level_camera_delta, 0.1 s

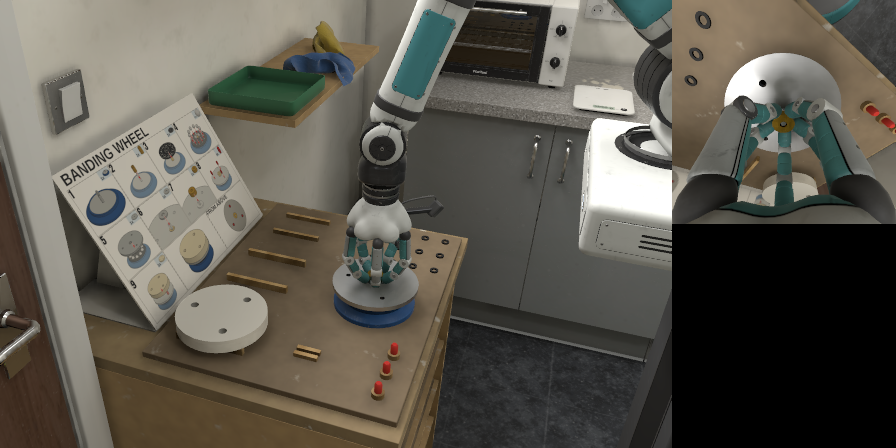R 81 638 916, 0 100 0, -65 0 -76, 21, tips 0 -18 145, 16 -7 146, 10 14 146, -11 16 146, -18 -6 146. Base. Camera 1562, 1 51 86, 100 -2 0

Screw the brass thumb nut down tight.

R499499501500553500486t500514492i480510487m487482486r512481487l521507487 B500500500
